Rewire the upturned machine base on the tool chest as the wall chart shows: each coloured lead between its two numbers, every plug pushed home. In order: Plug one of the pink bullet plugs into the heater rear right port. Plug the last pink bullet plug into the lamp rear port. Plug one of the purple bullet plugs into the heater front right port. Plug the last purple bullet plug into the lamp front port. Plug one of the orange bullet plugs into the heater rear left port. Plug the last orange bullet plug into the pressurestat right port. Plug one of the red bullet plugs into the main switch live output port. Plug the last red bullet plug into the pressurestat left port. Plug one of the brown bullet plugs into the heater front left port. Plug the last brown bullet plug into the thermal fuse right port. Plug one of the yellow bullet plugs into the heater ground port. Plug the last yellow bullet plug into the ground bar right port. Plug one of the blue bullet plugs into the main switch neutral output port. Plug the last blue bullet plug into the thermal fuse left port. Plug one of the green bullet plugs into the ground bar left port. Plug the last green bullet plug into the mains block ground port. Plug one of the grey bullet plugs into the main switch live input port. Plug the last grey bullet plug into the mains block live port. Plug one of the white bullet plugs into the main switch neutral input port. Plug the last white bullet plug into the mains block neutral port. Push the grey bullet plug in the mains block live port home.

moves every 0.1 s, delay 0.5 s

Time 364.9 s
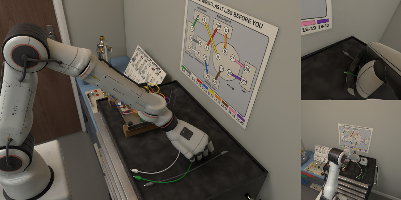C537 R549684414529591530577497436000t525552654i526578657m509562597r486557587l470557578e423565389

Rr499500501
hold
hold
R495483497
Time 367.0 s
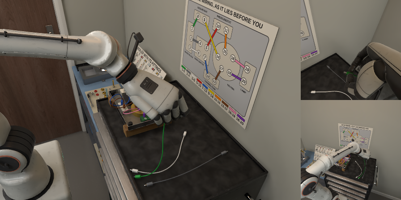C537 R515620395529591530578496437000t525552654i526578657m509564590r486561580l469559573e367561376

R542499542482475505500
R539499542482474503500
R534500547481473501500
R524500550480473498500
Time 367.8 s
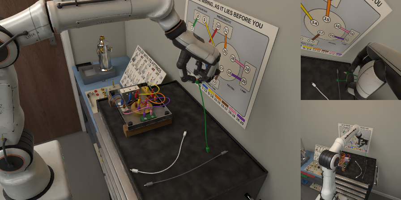C537 R541611423501600491600499498000t524552654i526578657m509564590r486561580l469559573e408560386

R482502555484473489500
R481504554486475488500
R481507552488477488500t502505498m500500499r500501499l500501499
R481509549490478488500
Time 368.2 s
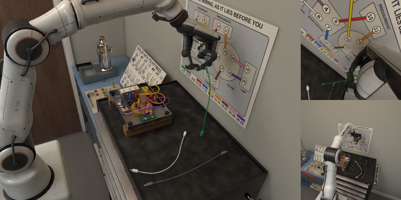C537 R545611445516592463592500539000t524552654i526578657m509564590r486561580l469559573e419564396

R483510543493482490500
R484511537495485492500
R487510530497489493500
R489509525498491495500
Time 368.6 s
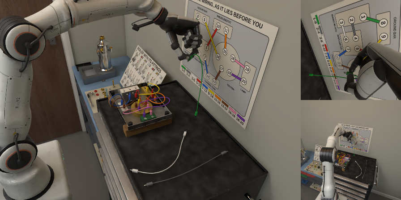C537 R540612469546576454571500571000t524552654i526578657m509564590r486561580l469559573e414564401

R491507519499493496500t501504498i500496498m500500501
R491506514l501499501
R486508508500502499500
R479511503500508500500i501497499m500499502r500499501l501499502
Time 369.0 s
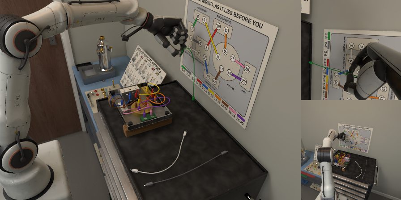C537 R534616488567562460551501586000t525552654i526578657m509564589r486561579l468560572e411564403

R470516502501517501500t500503499m500499503r500499502l501499502
R465520502501525501500r500499502l501499502
R462525503500530501500t500504499i500496498
R462526501500531501500t501505498i500495497m500500499r499500500l501500500
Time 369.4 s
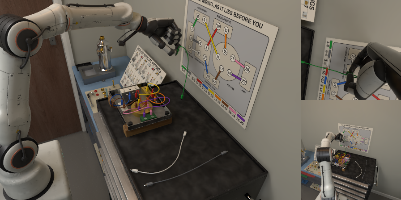C537 R530619497573558463545500589000t526552654i526578657m509564589r486561579l469559572e410564406

R462531499500528501500m500501498r499501498l500501499
R463535497499523501500l500501498
R472540497499514500500i501496498m500501498r500501498
R481545498499506500500
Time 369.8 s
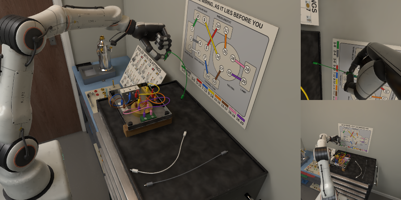C537 R516627497559560446568499573000t525552654i526579657m509563592r486560582l469558574e409566413

R490541498
R495533498
R498519498
R499506498t500503499i500497499
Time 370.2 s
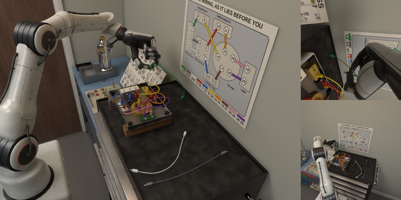C537 R499642496535561429590499544000t525552654i526578657m509564590r485561580l469559573e411575428

Rm500499502r500500501l501500501
Rt500502499i500498499m500499504r500499503l501499503
Rm500499505r500498504l501499504
Rm500499504r500498504l501499503
